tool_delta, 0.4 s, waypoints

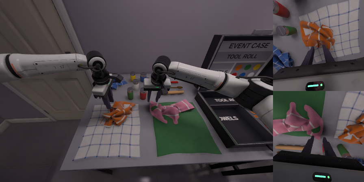R 102 442 368, 0 99 14, -100 0 2, 40. L -150 419 317, 0 100 0, -11 0 -99, 38. Base. Head 0 45. Camera 1368, 0 71 71, 100 0 0

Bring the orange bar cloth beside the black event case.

R501498551500500500500 L501500550499501499500 B500500500
